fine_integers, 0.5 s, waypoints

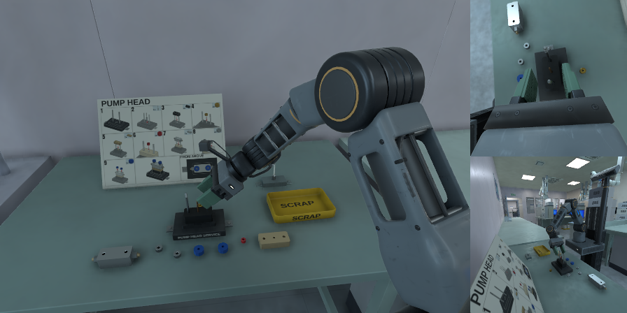R 484 313 110, -4 77 -64, 100 5 1, 45. Base. Camera -86 253 544, 87 -3 -49, -5 -100 -2
48371,31341,11043,-16478,-17393,-7792,4526,0,0,0

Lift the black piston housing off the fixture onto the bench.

48408,31280,5604,-16575,-17404,-7747,4526,81,1,2
